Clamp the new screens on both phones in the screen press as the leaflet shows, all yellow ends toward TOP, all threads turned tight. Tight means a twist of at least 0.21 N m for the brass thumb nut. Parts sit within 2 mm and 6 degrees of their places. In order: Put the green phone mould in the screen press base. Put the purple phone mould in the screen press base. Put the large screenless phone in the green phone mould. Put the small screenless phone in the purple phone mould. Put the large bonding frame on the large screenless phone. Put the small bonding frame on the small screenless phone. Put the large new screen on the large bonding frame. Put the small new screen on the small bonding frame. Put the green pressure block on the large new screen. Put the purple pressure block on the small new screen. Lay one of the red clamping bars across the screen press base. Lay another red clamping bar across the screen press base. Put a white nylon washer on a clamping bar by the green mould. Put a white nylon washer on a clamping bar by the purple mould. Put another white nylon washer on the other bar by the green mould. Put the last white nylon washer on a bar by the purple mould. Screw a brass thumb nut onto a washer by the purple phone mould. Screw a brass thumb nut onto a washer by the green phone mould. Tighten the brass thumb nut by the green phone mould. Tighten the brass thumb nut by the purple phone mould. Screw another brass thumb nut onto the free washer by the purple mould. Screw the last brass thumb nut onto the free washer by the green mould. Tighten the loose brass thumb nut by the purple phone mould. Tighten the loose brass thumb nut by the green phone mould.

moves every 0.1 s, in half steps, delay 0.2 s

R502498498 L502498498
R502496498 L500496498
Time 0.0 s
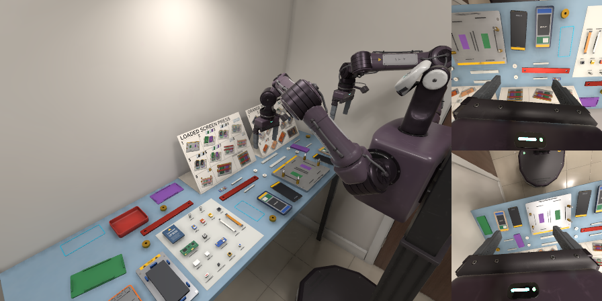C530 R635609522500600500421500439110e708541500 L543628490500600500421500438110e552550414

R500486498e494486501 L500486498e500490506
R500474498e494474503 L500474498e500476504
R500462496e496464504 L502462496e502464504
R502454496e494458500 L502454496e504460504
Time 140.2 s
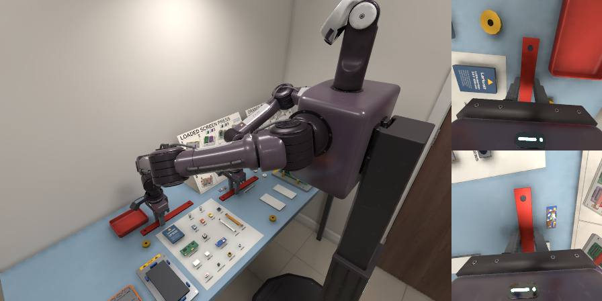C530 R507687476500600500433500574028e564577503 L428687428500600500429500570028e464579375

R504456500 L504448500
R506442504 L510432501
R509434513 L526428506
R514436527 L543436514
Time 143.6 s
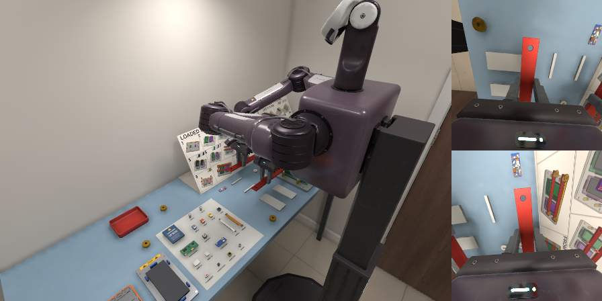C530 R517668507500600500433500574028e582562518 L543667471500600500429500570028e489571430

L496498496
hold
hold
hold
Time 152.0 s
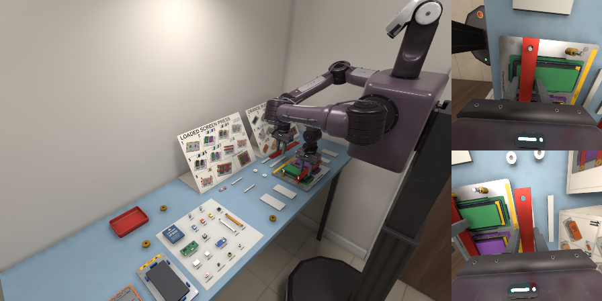C530 R573668535500600500433500574028e638562547 L599678499500600500429500571035e547577458

L491468487
L484464479
R505496488 L471466465
R512496475500498500500 L458472450e455476458
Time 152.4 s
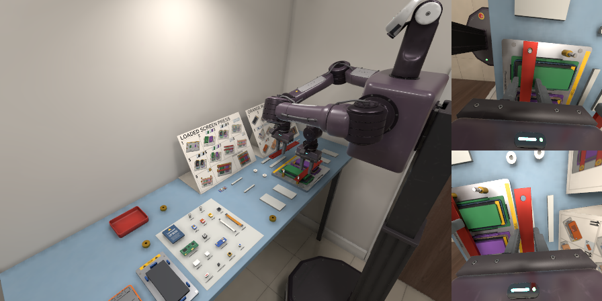C530 R573668535500600500433500574028e638562547 L597671497500600500429500571035e543573456

R522498458502496500500 L443482437e448478444
R529498440502496498500 L436494428e444484429
R534500429500494498500 L436500428e446486423
R536506429500494498500 L438500429
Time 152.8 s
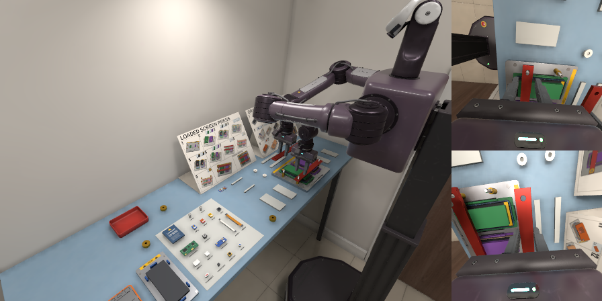C530 R577668527500600500432500573028e639562547 L585667485500600500429500570035e532569443

R529510444500496500500 L445498437
R519510461 L454500450
R512510481 L469500465
R506508495 L482500478
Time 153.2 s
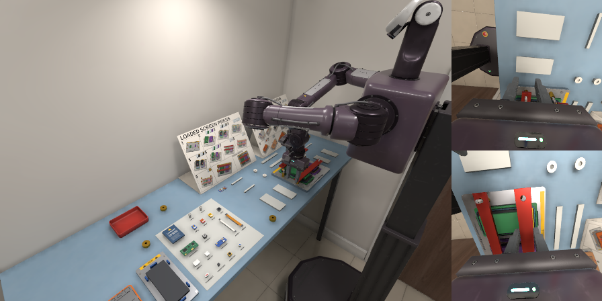C530 R583670514500600500429500571028e639564547 L572668471500600500429500571035e523566426

R504504500 L493500489
R502500500
hold
hold
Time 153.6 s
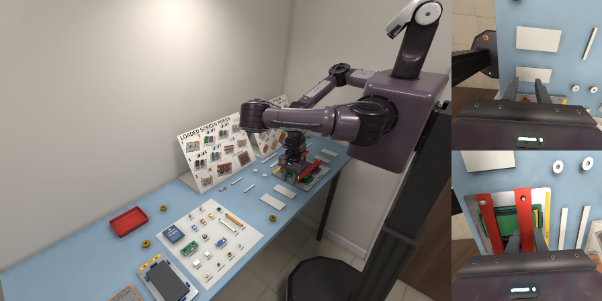C530 R584671514500600500429500571028e639565547 L570668468500600500429500571035e522566422

R502498498
hold
L502498500
R504498500
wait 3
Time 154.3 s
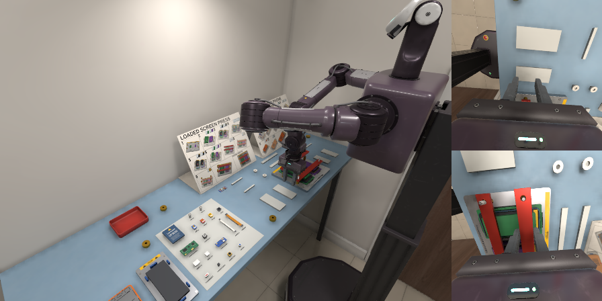C530 R584671514500600500429500571028e639565547 L570668468500600500429500571035e522566423

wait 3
R502502498
R502504498
R502506500
R502504500
